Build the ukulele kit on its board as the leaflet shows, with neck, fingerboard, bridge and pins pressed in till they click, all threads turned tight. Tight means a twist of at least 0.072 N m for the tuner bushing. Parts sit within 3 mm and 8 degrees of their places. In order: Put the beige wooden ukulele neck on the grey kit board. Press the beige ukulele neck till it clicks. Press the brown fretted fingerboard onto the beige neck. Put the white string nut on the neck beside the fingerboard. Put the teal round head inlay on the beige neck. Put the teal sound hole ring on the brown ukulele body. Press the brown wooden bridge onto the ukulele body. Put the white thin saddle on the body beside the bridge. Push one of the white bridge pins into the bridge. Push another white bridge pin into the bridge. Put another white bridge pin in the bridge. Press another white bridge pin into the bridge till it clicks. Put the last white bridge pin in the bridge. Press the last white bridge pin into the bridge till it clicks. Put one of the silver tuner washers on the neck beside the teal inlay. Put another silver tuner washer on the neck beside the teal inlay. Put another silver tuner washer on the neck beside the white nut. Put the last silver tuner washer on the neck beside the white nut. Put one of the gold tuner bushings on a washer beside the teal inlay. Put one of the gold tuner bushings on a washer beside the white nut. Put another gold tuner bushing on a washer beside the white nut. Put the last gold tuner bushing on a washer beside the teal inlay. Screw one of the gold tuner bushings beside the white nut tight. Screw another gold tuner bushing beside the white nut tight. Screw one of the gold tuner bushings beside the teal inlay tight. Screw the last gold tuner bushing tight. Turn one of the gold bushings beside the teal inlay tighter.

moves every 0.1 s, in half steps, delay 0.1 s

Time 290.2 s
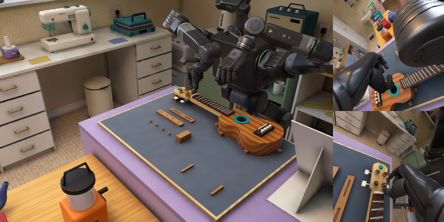C531 R526649547500600500455500589011t515528625i515565625m506543574r490540566l479539559e506589591 L552623500499600500577500564010t517471606i517435608m506457574r490460566l479461559e641596490

R496500500500372500500e480466545
R498500498500372500500e485446563
R496500498500372500500e478448575
R498502498500372500500
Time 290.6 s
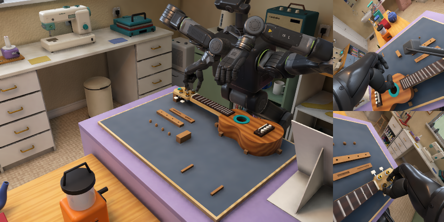C531 R526649547500600500403500522011t515528625i515565625m506543574r490540566l479539559e502583600 L552622500499600500577500564010t517471606i517435608m506457574r490460566l479461559e641596490

R498504500502370500500e424520582
R496504498500374500500
R496508498500388500500
R498510498500404498500
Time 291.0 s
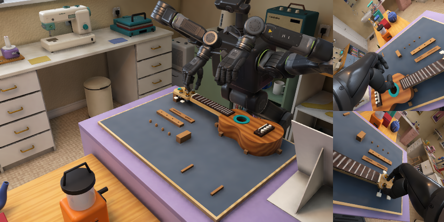C531 R526649547499600500426500433011t515528625i515565625m506543574r490540566l479539559e485588619 L552623500499600500577500564010t517471606i517435608m506457574r490460566l479461559e641596490

R500514500500428498500
R498514498500450498500t500504499i500498500
R498512498500470498500t500506500i500496501
R498506498500486498500i500496500
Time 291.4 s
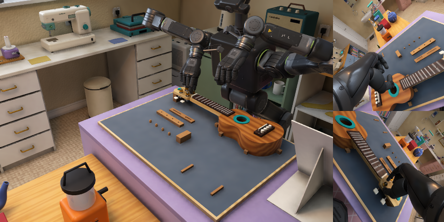C531 R526651547499600500464500407009t515530624i515565625m506543574r490540566l479539559e478596626 L552623500499600500577500564010t517471606i517435608m506457574r490460566l479461559e641596490

R498504498500498500500t500504500i501495500
R498502498500504500500t500500499i501494500
hold
Rt500502499i500498499
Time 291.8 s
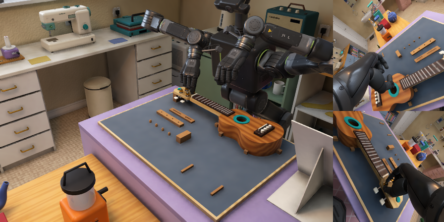C531 R526651547499600500466500406003t515533625i516560626m506544574r490540566l479539559e478596626 L552623500499600500577500564010t517471606i517435608m506457574r490460566l479461559e641596490

Rt501508498i501494497m500500499r500500499l500501499
Rt501514497i501490496m500500497r500500497l500500498
Rt501516495i502487495l501500497
R496502498500510500500t501515496m500500497r500500497l501500497e510480497
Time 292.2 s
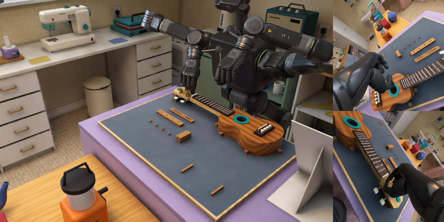C531 R526651547500600500465500406001t515534624i516558625m506544572r490540564l479539558e478596626 L552623500499600500577500564010t517471606i517435608m506457574r490460566l479461559e641596490

R496502498500528500500m500500497r500500497e521466485
R498502498500552500500m500500497r500500497l500500498
R498502498500576500500m500500497r500500497l500500498
R496502498500598500500
